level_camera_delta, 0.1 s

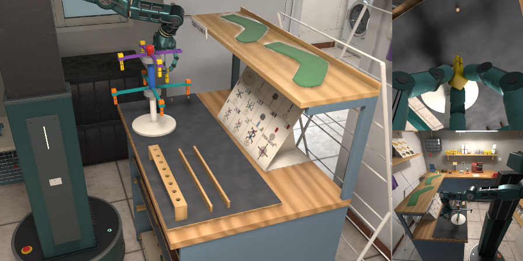R -122 639 1604, 4 100 -1, 78 -4 -63, 16, tips 0 -15 152, 14 8 153, -15 9 153. Base. Camera 834, 0 51 86, 100 -1 0

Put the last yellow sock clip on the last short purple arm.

R515464484502531503485t500504498i489497495m511497495 B500500500
